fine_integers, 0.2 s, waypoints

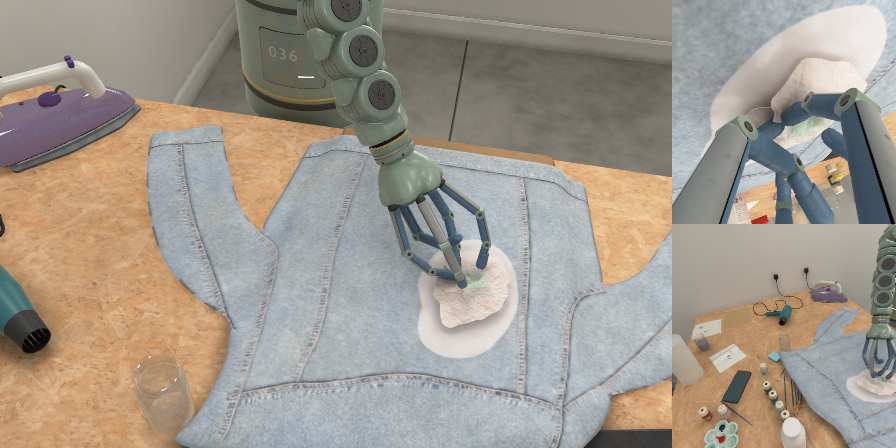R 535 355 816, 30 54 -79, 38 69 62, 66, tips 0 39 128, 6 -2 190, 23 32 191, -23 32 191, -5 -2 190. Camera 1198 328 1603, -67 -15 -73, -22 97 0
53467,35471,81647,7060,27353,9448,6632,0,3942,12753,585,-190,18970,2300,3166,19132,-2324,3198,19132,-534,-174,19014

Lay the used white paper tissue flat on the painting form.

53468,35469,81047,7200,27292,9443,6630,0,4042,12872,-158,24,18643,2329,3150,19168,-2381,3259,19198,315,110,18657
